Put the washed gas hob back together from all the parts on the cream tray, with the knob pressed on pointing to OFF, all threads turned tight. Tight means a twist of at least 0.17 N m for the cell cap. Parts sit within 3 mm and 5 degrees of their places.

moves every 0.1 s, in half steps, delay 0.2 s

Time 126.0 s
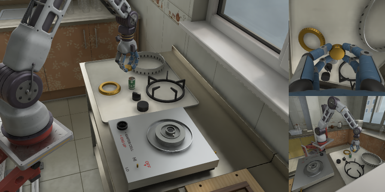C536 R485665540500600500577500564025t519481646i518522646m482522646r482480646e442540483

R544470383498508501500
R546476382498508501500
R547478381499508498500
R547480381499508498500
R546484382499508498500
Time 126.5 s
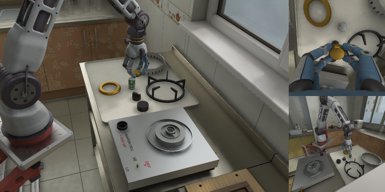C536 R498657509500600501581500558025t519481646i518522646m482522646r482480646e443532464

R546486379498508501500
R546486379498510501500
R547490381499510498500
R547492381499508498500
R546494379497508500500
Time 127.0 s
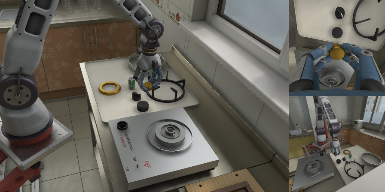C536 R511653476500600501586500551025t519481646i518522646m482522646r482480646e445529449

R546496379498508501500
R547498381500506500500
R548504382499506498500
R542510387
R533518414497504500500
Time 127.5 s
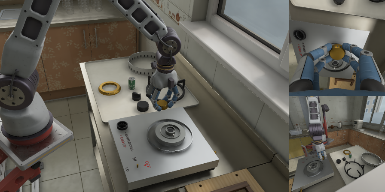C536 R524653444500600501589500546025t519481646i518522646m482522646r482480646e451530436

R522522443
R511514474
R504504492
hold
hold
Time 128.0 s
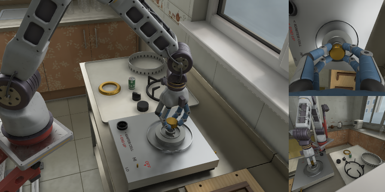C536 R530656430500600500590500544025t519481646i518522646m482522646r482480646e457533430

hold
hold
R498520501
R497540500
R500542500
R500530500
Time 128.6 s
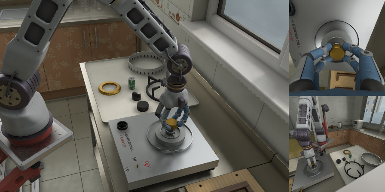C536 R530661430500600500590500544025t519481646i518522646m482522646r482480646e459535431

R500516500
hold
hold
R500502500t500507498i500491498m500491498r500509498
R500500500t500499500i500499500m500499500r500501500
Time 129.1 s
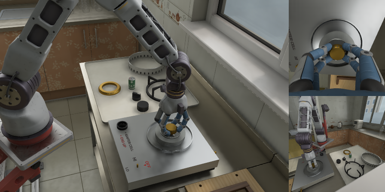C536 R530664430500600500590500544025t519481646i518521646m482522646r482479646e461536430

R500498500i500501500m500501500r500499500
R500492500
R500476500t500500499
R500462500t500499500i500500499m500501500r500499500
R498472501t500494500i500504500m500504500r500495500
hold
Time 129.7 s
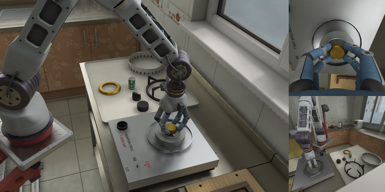C536 R530661430500600500590500544028t519479646i518523646m482524646r482478646e458534431

R500500500t500495501
hold
Ri500501501m500501501r500499501
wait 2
Rt500505500i500497500m500497500r500503500
Rt500506500i500494500m500494500r500506500
Rt500506500
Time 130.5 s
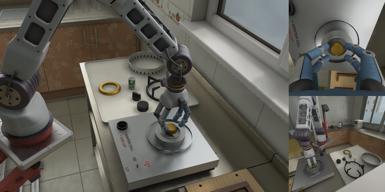C536 R530658430500600500590500544039t519473647i518528647m482528647r482472647e458534431

Rt500506500i500495500m500495500r500505500
Rt500506500i500494500m500495500r500506500
Rt500506500i500494500m500495500r500506500
Rt500506500i500494500m500495500r500506500
Rt500506500i500494500m500494500r500506500
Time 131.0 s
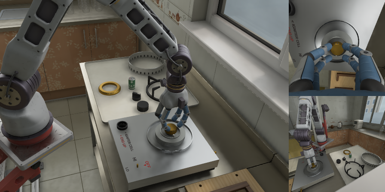C536 R530658430500600500590500544021t519483647i518520647m482521647r482480647e458534431

Rt500506500i500494500m500495500r500506500
Rt500506500i500494500m500494500r500506500
Rt499506500i500494500m500494500r500506500
Rt499505500i500494500m500494500r500506500
Ri500494500m500494500r500506500
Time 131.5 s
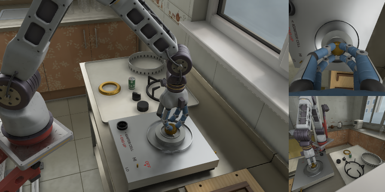C536 R530658430500600500590500544004t519492647i518511647m482513647r482489647e458534431

R502502499m500494500
Rt500506497i500492496m500493497r500507497
Rt500505498i500494497m500496498r500505498
Rt500504498
Rt500505498i500493498m500495498r500506498
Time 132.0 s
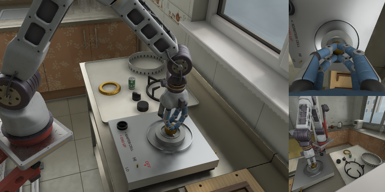C536 R530658430500600500590500544000t518495647i518507647m482507647r482495647e458534431

hold
R502502499t500504498
R502508499i500494497m500496498r500504498
R500516500t500503498
R500522500
R500528500t500511494i500484492m500485492r500514492
R498530501t500526483i500465475m500465476r500535475
R498528501t500537470i500451454m500452456r500547455
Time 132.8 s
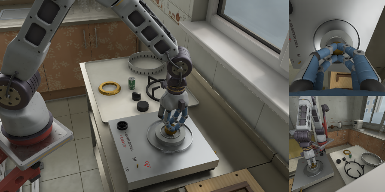C536 R530661430500600500590500544000t518494647i518506646m482507646r482495646e460535430

R498528501t501539469i500450451m500451453r500548452
Ri500450452r500548453
R497522500t501537471i500450453m500452455
R497512500
R497506500
R497500500500500500500
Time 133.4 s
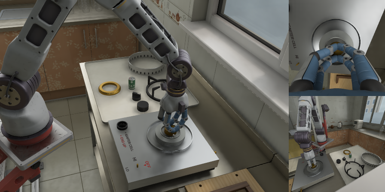C536 R530662430500600500590500544000t518497645i518505645m482505645r482497645e460536430

R498498501
Rt500537470
R500498500i500450452
hold
hold
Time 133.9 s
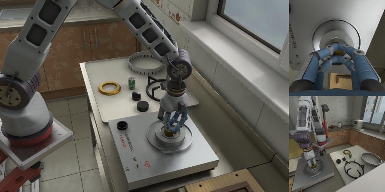C536 R530662430500600500590500544000t518497645i518506645m482505645r482497645e460535430

hold
R495480506t500531478i500455462m500457464r500542463
R487462520t500498499i500487493m500489494r500510494
R471460545500496500500t500453506i500537506m500541506r500460506
R454472571500492500500t500443504i500563502m500562502r500436502
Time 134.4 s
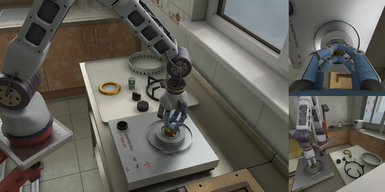C536 R529657432500600500590499544000t518496645i518505645m482506645r482496645e457533431

R441482588500488500500t500444499i500562501
R436490597500486500500t500471495i500537495
R433498599501484502500t500489497r500487496
R433502599501484502500m500504498
R434506598501482502500m500501499
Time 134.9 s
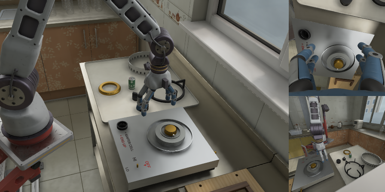C536 R513653455501600500584500554117t518433647i518566647m482566647r482434647e444527440

R434508598500480500500
R435510600500480500500t500501500i500499500m500499500r500501500
R434512601501480502500
R434514598501478502500
R436516597501478502500
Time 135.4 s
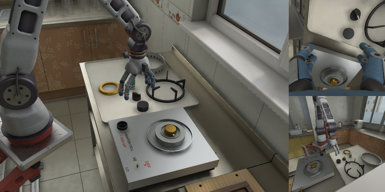C536 R494655481500600499573500568117t518433647i518566647m482566647r482434647e436525450

R436518597501480502500
R434520598503482500500
R434522598503482500500
R436524597501484502500
R439530595501486502500
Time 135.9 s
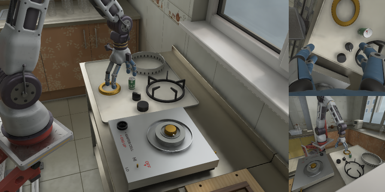C536 R476660508501600500559500581116t518434647i518566647m482566647r482434647e432527463

R444532588501488502500
R459534564500492500500
R473530541502496499500
R488518517
R496504505
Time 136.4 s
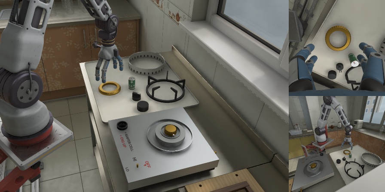C536 R462669527501600499552500586116t518434647i518566647m482566647r482434647e430532477

R500500500501500502500
hold
R502500499
hold
hold
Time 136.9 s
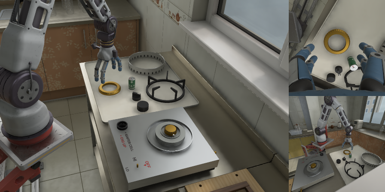C536 R462669528500600500551500586116t518434647i518566647m482566647r482434647e431533478

hold
R500522500
R500546500
R502566499
R502570499
R502562499
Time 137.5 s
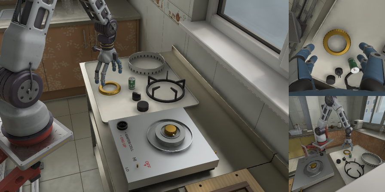C536 R462676528500600500551500586116t518434647i518566647m482566647r482434647e434537483

R500544500
R500524500
hold
hold
hold
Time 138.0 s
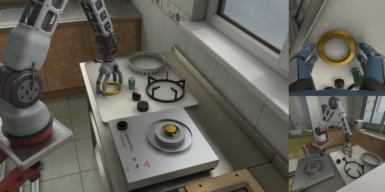C536 R462688528500600500551500586116t518434647i518566647m482566647r482434647e438542489

hold
Rt500503500i500497500m500496500r500504500
Rt500505500i500495500m500495500r500505500
Rm500495500r500505500
Rt500503500i500496500m500495500r500505500
Rt500502500i500496500m500495500r500505500
Rt500502500i500496500m500495500r500505500
Rt500503500i500496500m500495500r500505500
Rt500503500i500495500m500499500r500505500
Rt500501500i500499500m500499500r500501500
Rt500505501i500491501m500489501r500510501
hold
Rt500507501i500489501m500488501r500511501
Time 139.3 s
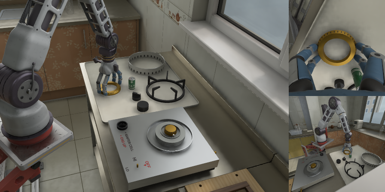C536 R462688528500600500551500586099t518442647i518557647m482556646r482444646e438542489

Rt500507500r500511500
Rt500508500i500489500m500489500r500513500
Rt500508500i500487500m500487500r500514500
R500490500t500509500i500486500m500485500r500515500
R500468500t500510500i500484500m500484500r500517500
R502442496t500511500i500483500m500483500r500518500
R507422492t500512501i500481500m500481500r500520500
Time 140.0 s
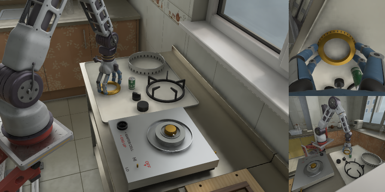C536 R462685528500600500551500586094t518444647i518554647m482553647r482447646e437540487

R519420473t500513501i500480500m500480500r500521500
R537432444t500514501i500478500m500478500r500523500
R554448419t500515500i500476499m500477499r500524499
R562458407t500516500i500475499m500475499r500525499
R566464402t500517500i500473499m500474498r500527498
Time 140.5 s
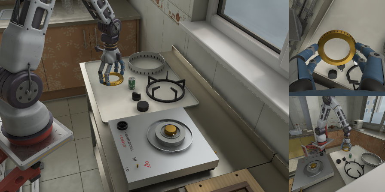C536 R470667517500600501551499586093t518445647i518554647m482553647r482447647e433530470

R567468401t500518500i500472499m500472498r500529498
R566474399t500519500i500470498m500471498r500530498
R568476398t500520500i500469498m500470498r500532498
R569478396t500521500i500468498m500468497r500533497
R569480396t500522499i500466497m500467496r500535496
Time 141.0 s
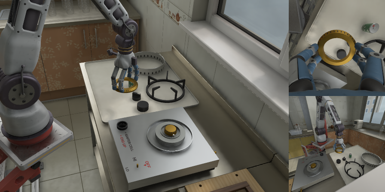C536 R489659490500600501551499586093t519445647i518553647m482552647r482447647e436526454

R571482398t500523499i500465497m500465496r500536496
R571484398t500524499i500463496m500464496r500537495
R571488395t500525499i500462496m500463495r500539495
R571490395t499526498i500460495m500461494r500540494
R572492397t499528498i500459494m500460494r500542493
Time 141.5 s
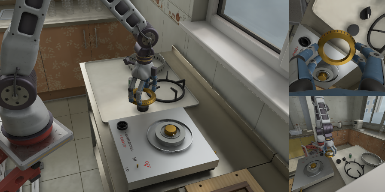C536 R508654462500600501551500586092t519445647i518553647m482552647r482448647e442526443

R569494396i500458494m500459494r500543493
R567500401t500529498i500456493m500457493r500544492
R562508407t500530498i500455493m500456492r500545492
R549518430t500531497i500453492m500454491r500547491
R528528461t500532497i500452491m500453491r500548490
